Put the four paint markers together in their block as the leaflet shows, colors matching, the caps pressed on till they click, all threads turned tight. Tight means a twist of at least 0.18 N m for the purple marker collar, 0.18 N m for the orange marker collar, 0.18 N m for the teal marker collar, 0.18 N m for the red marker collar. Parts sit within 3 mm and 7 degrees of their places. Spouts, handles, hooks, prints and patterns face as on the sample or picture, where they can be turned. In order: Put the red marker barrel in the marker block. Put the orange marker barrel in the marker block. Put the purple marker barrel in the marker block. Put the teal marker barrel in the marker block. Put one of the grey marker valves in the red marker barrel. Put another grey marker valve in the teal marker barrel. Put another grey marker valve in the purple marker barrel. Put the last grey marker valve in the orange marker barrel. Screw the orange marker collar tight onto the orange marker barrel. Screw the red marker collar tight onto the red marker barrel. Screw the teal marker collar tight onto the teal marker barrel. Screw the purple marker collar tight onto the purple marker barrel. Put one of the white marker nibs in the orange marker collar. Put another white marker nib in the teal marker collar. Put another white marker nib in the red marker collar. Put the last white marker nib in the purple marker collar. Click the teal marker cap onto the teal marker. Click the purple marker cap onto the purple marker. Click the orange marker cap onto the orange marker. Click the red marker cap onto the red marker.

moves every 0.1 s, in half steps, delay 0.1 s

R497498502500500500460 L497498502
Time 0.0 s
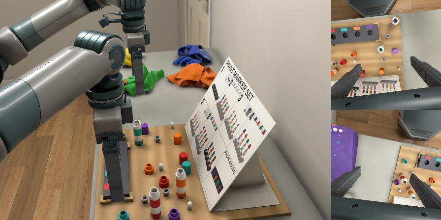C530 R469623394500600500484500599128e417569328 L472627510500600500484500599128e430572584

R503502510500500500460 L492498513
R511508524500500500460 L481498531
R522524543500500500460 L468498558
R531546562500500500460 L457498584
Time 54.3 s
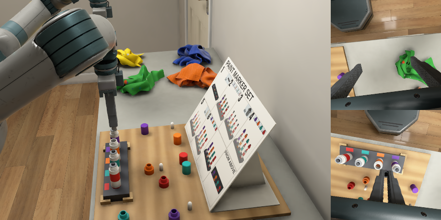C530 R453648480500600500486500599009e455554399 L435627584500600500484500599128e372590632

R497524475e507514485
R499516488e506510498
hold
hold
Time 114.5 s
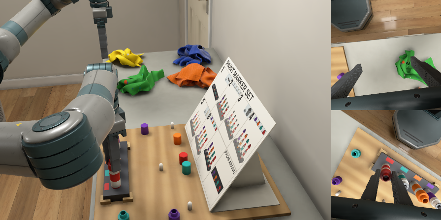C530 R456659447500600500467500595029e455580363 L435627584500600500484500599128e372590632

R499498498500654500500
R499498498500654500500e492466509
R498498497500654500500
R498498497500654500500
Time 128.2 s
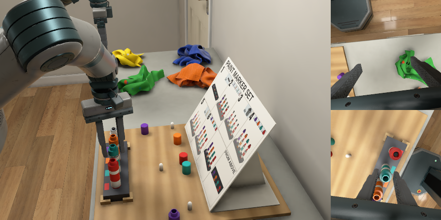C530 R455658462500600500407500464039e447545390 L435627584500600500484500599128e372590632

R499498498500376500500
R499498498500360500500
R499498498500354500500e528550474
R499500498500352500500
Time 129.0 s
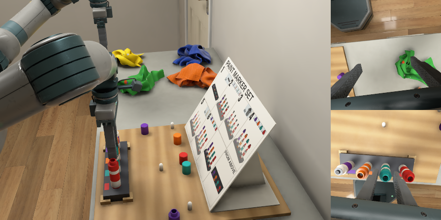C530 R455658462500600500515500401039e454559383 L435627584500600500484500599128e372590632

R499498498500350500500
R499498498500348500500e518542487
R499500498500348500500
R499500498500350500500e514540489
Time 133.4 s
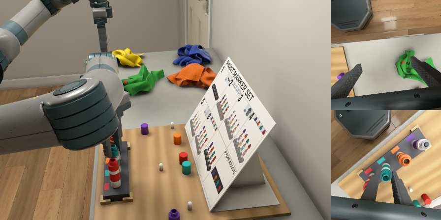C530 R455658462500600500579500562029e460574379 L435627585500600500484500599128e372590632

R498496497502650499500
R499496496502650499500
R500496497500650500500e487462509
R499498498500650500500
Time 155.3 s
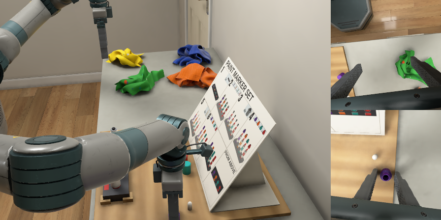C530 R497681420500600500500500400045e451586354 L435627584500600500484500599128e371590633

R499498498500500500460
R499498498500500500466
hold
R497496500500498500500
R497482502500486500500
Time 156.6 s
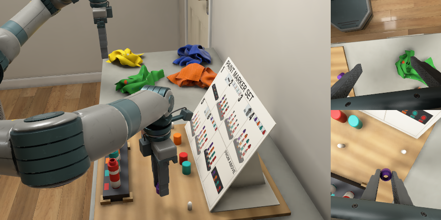C530 R487666436501600500544500410028e453577361 L435627584500600500484500599128e372590633

R437454593501450502500
R437456593501450502500
R436456595501450502500e519468573
R436456595500450500500
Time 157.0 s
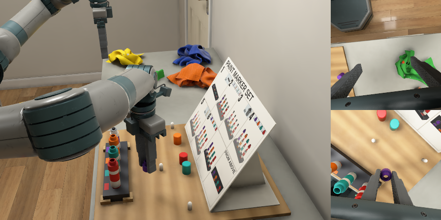C530 R478660451500600500566500425028e456572371 L435627584500600500484500599128e372590633

R436458595500450500500
R436460595500450500500
R436462595501450502500
R434466596501450502500
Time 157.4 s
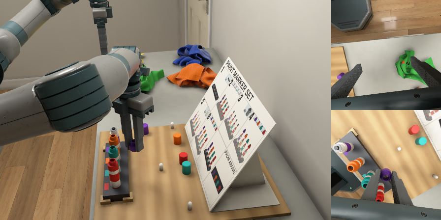C530 R469654464501600500582499443028e458568380 L434627585500600500484500599128e372590632

R432468597501450502500e513478592
R433474599500450500500
R435480597500450500500
R441496588500450500500
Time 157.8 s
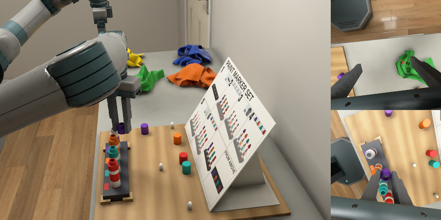C530 R458649482500600499595499470028e460564399 L435627585500600500484500599128e372590632

R450514574501450502500
R466528548501450502500
R479534525503454500500
R490526510503466500500
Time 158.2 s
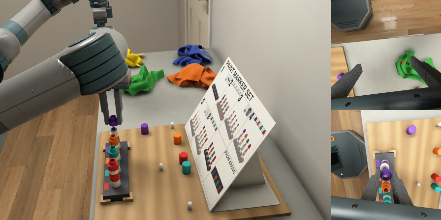C530 R452651491500600499600500494028e462566408 L435627585500600500484500599128e372590632

hold
hold
hold
hold
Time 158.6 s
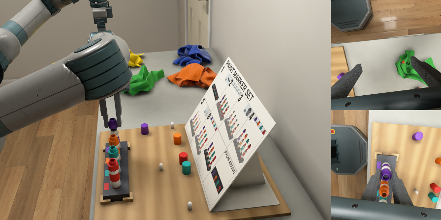C530 R451654492500600500600500505028e464569409 L435627584500600500484500599128e372590632

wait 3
R499498496
hold
hold
R499506496
R499512496
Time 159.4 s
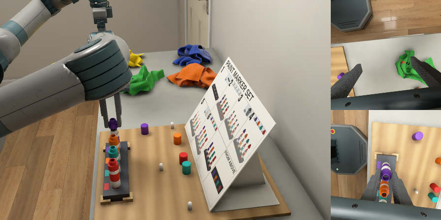C530 R451654492500600500600500505028e464569409 L435627584500600500484500599128e372590632

R499516496
R498516497
R499514498
R499512498
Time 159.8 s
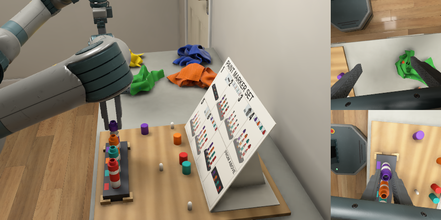C530 R451656491500600500600500505028e464570409 L435627584500600500484500599128e372590632

R499508498
hold
hold
R498504497500540500500e495486506
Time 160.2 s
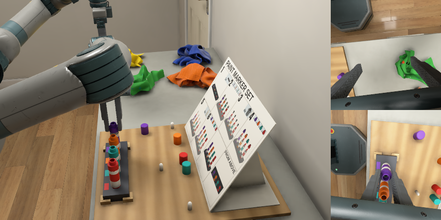C530 R451658491500600500600500505028e465571409 L434627584500600500484500599128e372590632

R499504498500582500500
R498504497500616500500
R498504497500630500500
R498504497500636500500e481460514
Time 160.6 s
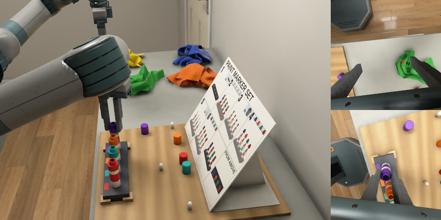C530 R451658491500600500591500457028e463567410 L434627584500600500484500599128e372590632

R499504498500638500500
R499504498500638500500
R499504498500638500500
R498504497500638500500e474454522
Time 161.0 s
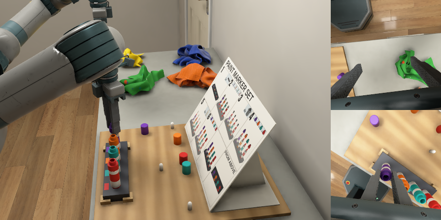C530 R451658492500600500539500408028e459560412 L434627584500600500484500599128e372590632

R498502497500638500500
R498502497500638500500
R498502497500638500500
R498502497500638500500
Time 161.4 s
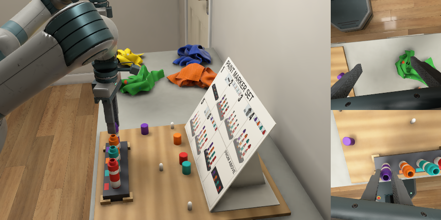C530 R451658492500600500467500406028e454552415 L435627584500600500484500599128e372590632

R499502496500634500500e462450533
R499502496500614500500
R499502496500586500511
R500502497500554500500
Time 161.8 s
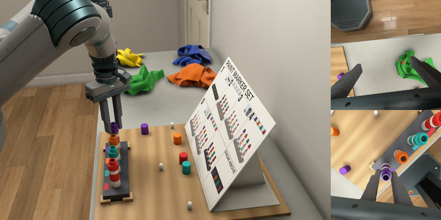C530 R451658492500600500420500440028e450546419 L434627585500600500484500599128e372590632

hold
R499498498
R496498498500496500500
R496498498500456500500
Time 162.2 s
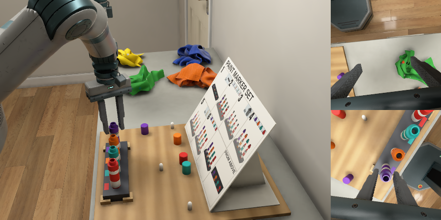C530 R451658491500600500411500454039e448543421 L435627584500600500484500599128e372590632

R499498498500410500500
R499498498500374500500
R500500497500358500500
R500500497500352500500
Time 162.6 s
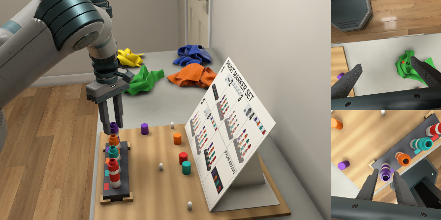C530 R451658491500600500441500419039e451547418 L435627584500600500484500599128e372590632

R499498498500350500500
R499498498500350500500e535556480
R499498498500348500500
R498500497500348500500
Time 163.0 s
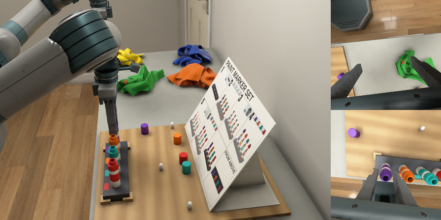C530 R451658491500600500527500404039e459559413 L435627584500600500484500599128e372590632

R498500497500348500500
R498498497502350499500e524550485
R499498498500350500500
R499498498500348500500
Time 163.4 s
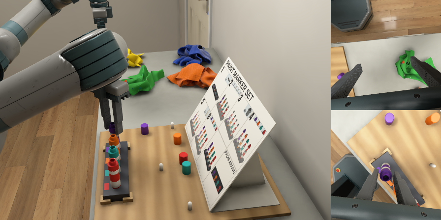C530 R451658491500600500589500454039e463567411 L435627584500600500484500599128e372590632

R499498498500348500500e520548493
R499500498500348500500
R498500497500348500500
R498500497500348500500e515542497
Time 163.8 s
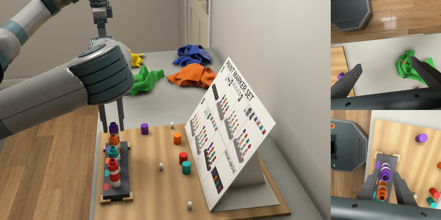C530 R451658491500600500597500523039e465572410 L435627584500600500484500599128e372590632

R498500497500348500500
R499498498500348500500
R499498498500348500500e512538499
R499498498500350500500
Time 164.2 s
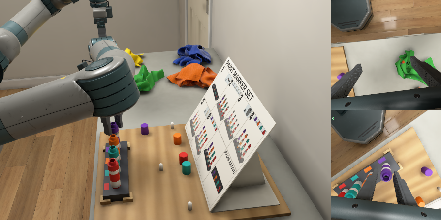C530 R451658491500600500540500592039e468580409 L435627584500600500484500599128e372590632

R499498498500350500500
R498498497500348500500e508534501
R499498498500348500500
R498498497499348498500
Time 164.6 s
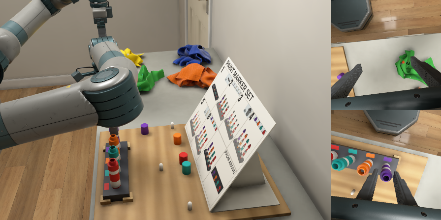C530 R451658491500600500471500596039e469584408 L435627584500600500484500599128e372590632

R499500498500348500500
R499500498499348498500e507530502
R499500498500354500500
R499496498500378500500
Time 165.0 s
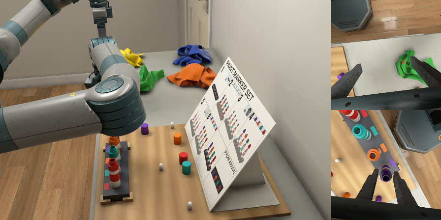C530 R452658491500600500406500535039e470590409 L435627584500600500484500599128e372590632

R498494497500410500500
R498496497500446500500
hold
hold
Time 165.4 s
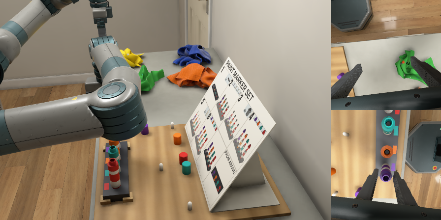C530 R451658491500600500400500497039e470592409 L435627584500600500484500599128e372590632

R499498498500498500461
hold
hold
hold
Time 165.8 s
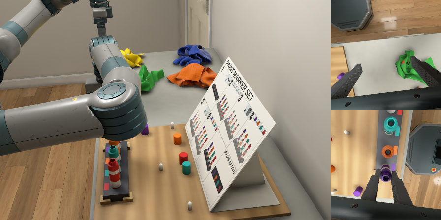C530 R451658491500600500400500495028e470592409 L435627584500600500484500599128e372590632

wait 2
R499498498502544499500
R499498498502590499500e496478498
R499498498502628499500
R499498498500644500500
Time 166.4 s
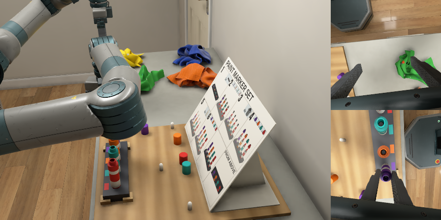C530 R451658491500600500402500521028e470591409 L435627584500600500484500599128e372590632

R499498498500650500500
R499498498500652500500e493468500
R499498498500652500500
R499498498499652498500
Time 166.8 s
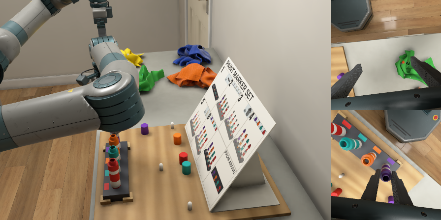C530 R451658491499600500456500590028e469585408 L435627584500600500484500599128e372590632

R500498497499652498500
R500498497499652498500e491466504
R499496496502652499500
R499496496500652497500
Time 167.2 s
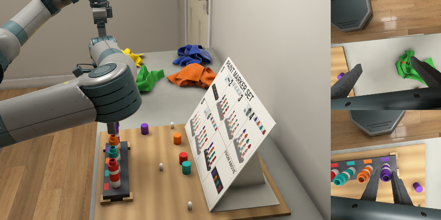C530 R451658492499600500525500597028e468582409 L434627585500600500484500599128e372590632

R499496496499652498500e486458505
R498496497500652500500
R499498498500652500500
R498498497500652500500e484456509
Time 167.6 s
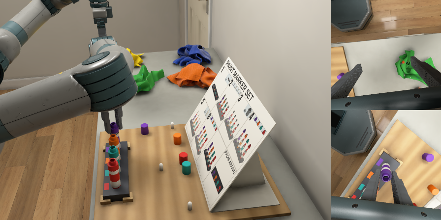C530 R451658492500600500592500538028e466574409 L435627585500600500484500599128e372590632

R498498497500652500500
R498498497500652500500
R498498497500652500500
R498498497500652500500e477452517
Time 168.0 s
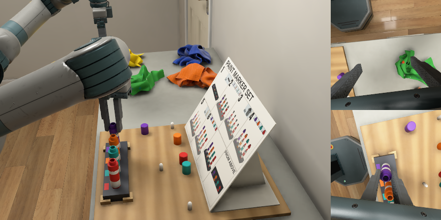C530 R451658491500600500595500469028e464569410 L435627584500600500484500599128e372590632

R499496498500652500500
R499496498500652500500
R499496498500652500500
R498496497500652500500e471448524
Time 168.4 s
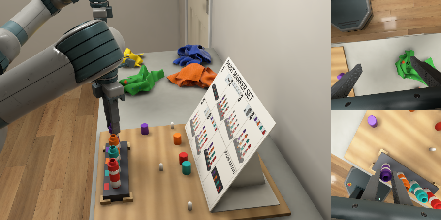C530 R451658491500600500542500409028e460561412 L435627584500600500484500599128e372590632

R498496497500652500500
R498498497500652500500
R498498497500652500500e459442532
R499498498500646500500
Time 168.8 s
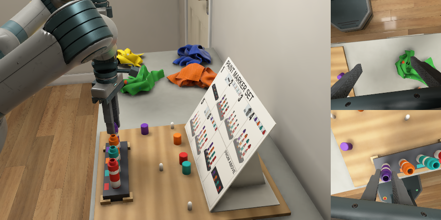C530 R451658491500600501463501407028e455553415 L435627584500600500484500599128e372590632

R499500498500622500500
R499500498498590501511
R500500497500554500500
hold
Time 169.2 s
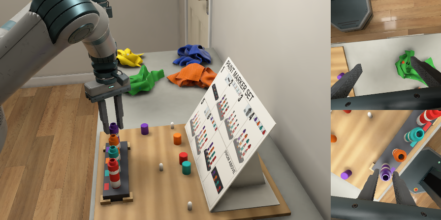C530 R451658492500600500415500448040e449545420 L434627585500600500484500599128e372590632

R499500496500510500500
R498500497500496500500
R496500498500456500500
R499498498500410500500
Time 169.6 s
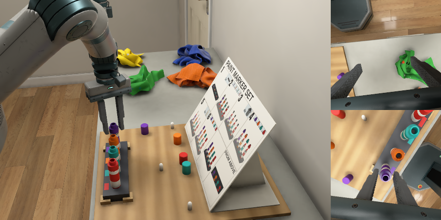C530 R451659491500600500412500453039e448543420 L435627584500600500484500599128e372590632

R499498498500374500500
R500498497500356500500
R499498498500352500500
R499498498500350500500e538558477
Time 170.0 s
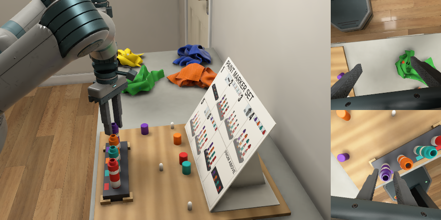C530 R451658491500600500467500406039e455553415 L435627584500600500484500599128e372590632

R499498498500350500500
R499498498500348500500
R499500498500348500500
R498500497500348500500e527554485
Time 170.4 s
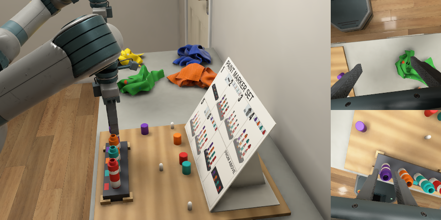C530 R451658491500600500537500407039e459559413 L434627585500600500484500599128e372590632

R498500497500348500500
R498498497500348500500
R499498498500348500500e520548490
R499498498500350500500
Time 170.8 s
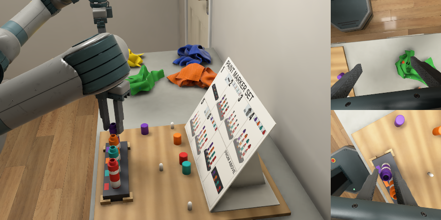C530 R451658491500600500593500463039e463567411 L435627584500600500484500599128e372590632

R499500498500350500500
R499500498500350500500e516544495
R499498498500348500500
R498498497500348500500
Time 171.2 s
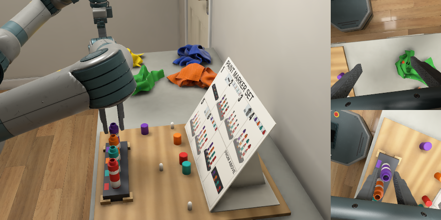C530 R452658491500600500586500551039e466575409 L435627584500600500484500599128e372590632

R498498497500348500500e512536496
R498498497500348500500
R499498498500348500500
R499498498500348500500
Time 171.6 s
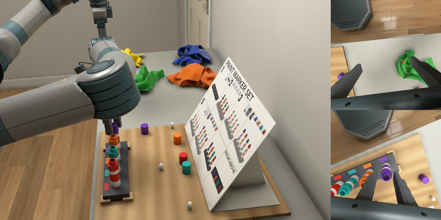C530 R451658491500600500531500595039e467580409 L435627584500600500484500599128e372590632

R499500498500348500500e510536503
R499500498500348500500
R498500497499348498500
R498498497499348498500
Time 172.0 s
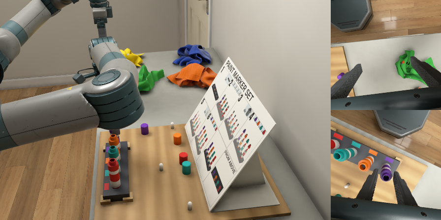C530 R451658491500600500443500582039e469587408 L435627584500600500484500599128e372590632

R498498497499348498500e507532502
R499498498500354500500
R499498498500378500500
R499498498500410500500e502514503
